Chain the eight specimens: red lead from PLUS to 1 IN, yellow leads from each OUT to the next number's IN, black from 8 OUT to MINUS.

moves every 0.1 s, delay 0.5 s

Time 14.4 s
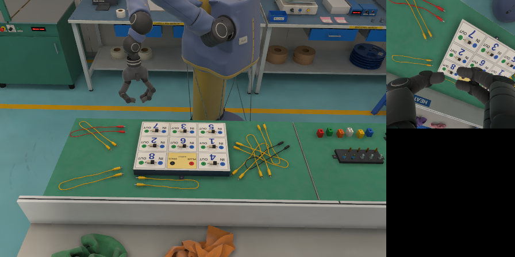C543 R442724532502599485592504538022t500477658i515521660m485521660e429622656

R493518513501499499500e490515503
R495518512501500498500e491515503
R496516511e491514503
R496514510500499499500
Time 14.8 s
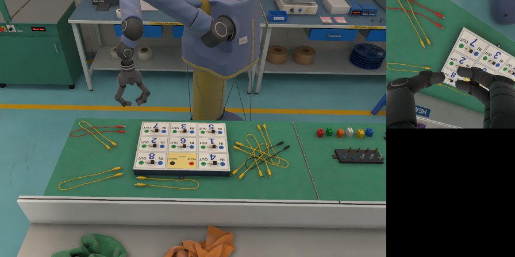C543 R435734540506599485592500538022t500477658i515521660m485521660e423629663

R497512509500499499500
R498511508
R499509506501500499500
R500508506e494511498
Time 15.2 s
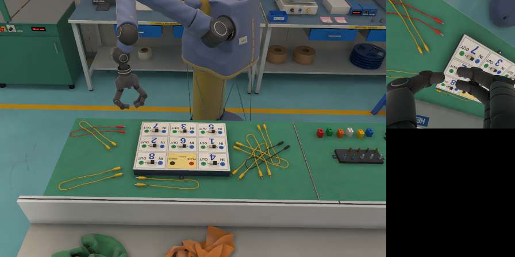C543 R431743546508599487592497539022t500477658i515521660m485521660e419635667

R501506504500499499500
R501504503
R501502503
hold
